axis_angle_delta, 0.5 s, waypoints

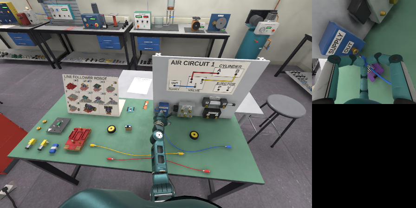R 543 373 59, 68 31 -67, -50 -48 -73, 9, tips 0 -8 133, 13 7 137, -13 8 137. Base. Head 41 46. Camera 91 52 772, 53 45 -72, 65 -76 0

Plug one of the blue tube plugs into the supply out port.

position: 1.5 1.2 0.0; gripper: 0.0; thumb: 0.0 0.0 0.2; index: -1.3 -0.5 -0.9; middle: 1.3 -0.6 -0.9
base: 0.0 0.0 0.0
